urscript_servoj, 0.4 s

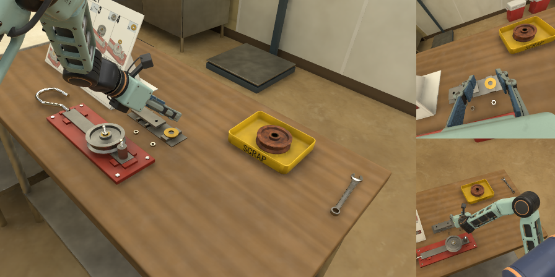R joints 7 36 42 118 -114 41 -57, 610 190 103, 73 -1 -68, -3 -100 -1, 58. Torso joints 376. Base. Camera 129 -385 619, 58 51 -63, 69 -72 6
servoj([0.1248, 0.6317, 0.7300, 2.0618, -1.9836, 0.7190, -0.9999])
rq_move(148)
set_torso([0.376])
set_base([0.000, 0.000, 0.0000])

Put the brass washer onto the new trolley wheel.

servoj([0.1505, 0.7537, 0.7163, 2.0623, -2.1956, 0.7515, -0.8959])
